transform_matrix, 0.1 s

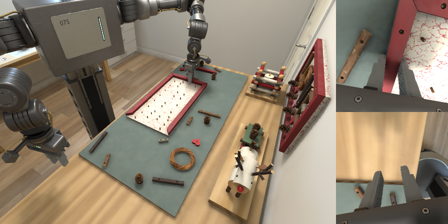R 465 -317 103, 0 -1 -100, -85 -53 0, 29. L 367 452 42, 0 0 -100, 28 -96 0, 21. Base. Camera 956 -278 630, -54 50 -68, 68 74 0
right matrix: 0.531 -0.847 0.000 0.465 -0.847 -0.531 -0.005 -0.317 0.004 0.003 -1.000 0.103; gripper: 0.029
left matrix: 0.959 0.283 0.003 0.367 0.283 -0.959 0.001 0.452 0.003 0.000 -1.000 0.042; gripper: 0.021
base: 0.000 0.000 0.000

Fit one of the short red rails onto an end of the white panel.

right matrix: 0.531 -0.847 0.000 0.466 -0.847 -0.531 -0.005 -0.317 0.004 0.003 -1.000 0.103
left matrix: 0.959 0.282 0.004 0.367 0.282 -0.959 0.001 0.452 0.004 0.001 -1.000 0.038; gripper: 0.000
